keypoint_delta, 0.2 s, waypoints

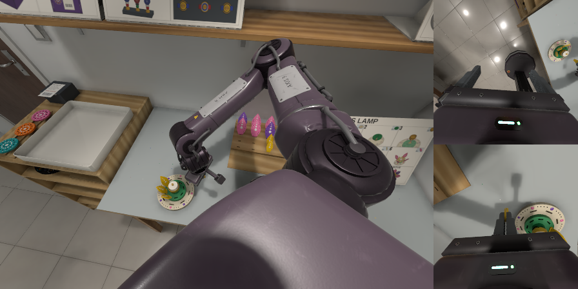R -57 613 301, 2 97 22, -48 20 -85, 3. L -461 294 -8, 0 100 0, 71 0 71, 110. Base. Head -45 54. Camera 715, 0 81 59, 100 0 0

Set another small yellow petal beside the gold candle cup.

R460503460501493517521495522 L500500499500499501500500501 B500500500 E500500
